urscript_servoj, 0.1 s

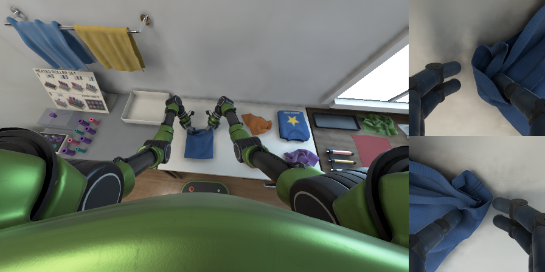R joints -13 28 50 40 -101 60, 541 -28 816, -7 8 -99, 67 -73 -11, 36, tips 0 -27 146, 12 26 147, -12 26 147. L joints -1 23 58 35 -111 53, 532 141 815, -7 -8 -99, -67 -74 10, 37, tips 0 27 145, 12 -26 146, -12 -26 146. Torso joints 713. Base. Head 3 66. Camera 94 3 1695, 40 2 -91, 5 -100 0
servoj([-0.2317, 0.4861, 0.8739, 0.6979, -1.7641, 1.0545]) # right
rq_move(182) # right
set_thumb([0.000, -0.027, 0.146]) # right
set_index([0.012, 0.026, 0.147]) # right
set_middle([-0.012, 0.026, 0.147]) # right
servoj([-0.0212, 0.3978, 1.0118, 0.6188, -1.9300, 0.9229]) # left
rq_move(181) # left
set_thumb([0.000, 0.027, 0.145]) # left
set_index([0.012, -0.026, 0.146]) # left
set_middle([-0.012, -0.026, 0.146]) # left
set_torso([0.713])
set_base([0.000, 0.000, 0.0000])
set_head([0.0489, 1.1506])

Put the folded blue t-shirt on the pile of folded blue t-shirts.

servoj([-0.2324, 0.4824, 0.8803, 0.6986, -1.7659, 1.0569]) # right
rq_move(181) # right
set_index([0.012, 0.027, 0.147]) # right
servoj([-0.0209, 0.3929, 1.0229, 0.6200, -1.9352, 0.9264]) # left
set_index([0.012, -0.027, 0.146]) # left
